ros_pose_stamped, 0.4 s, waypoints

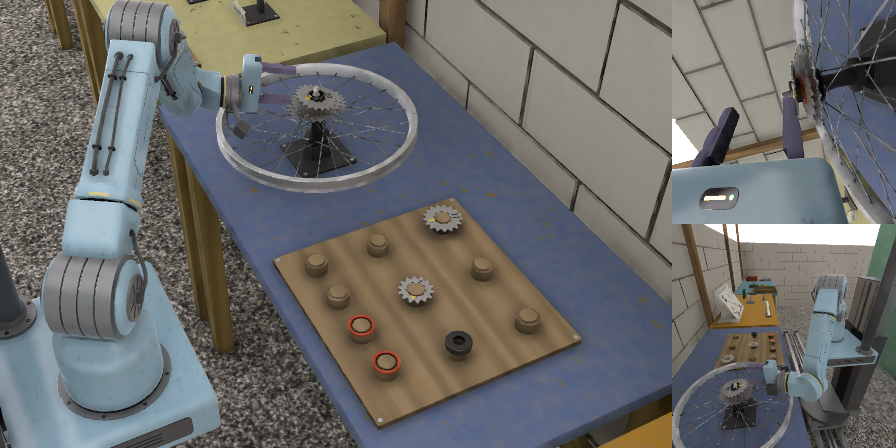R 536 425 965, 92 -35 -16, -15 6 -99, 54. Base. Camera -16 -909 1949, 33 66 -67, 89 -45 -1
pose: {position: {x: 0.5357, y: 0.4251, z: 0.9653}, orientation: {x: -0.431, y: 0.627, z: -0.535, w: 0.368}}
gripper: {position: 0.0542}
base: {forward: 0.0000, left: 0.0000, turn_left: 0.000}

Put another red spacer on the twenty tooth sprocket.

pose: {position: {x: 0.5083, y: 0.3031, z: 0.9737}, orientation: {x: -0.576, y: 0.648, z: -0.373, w: 0.332}}
base: {forward: 0.0000, left: 0.0002, turn_left: 0.000}
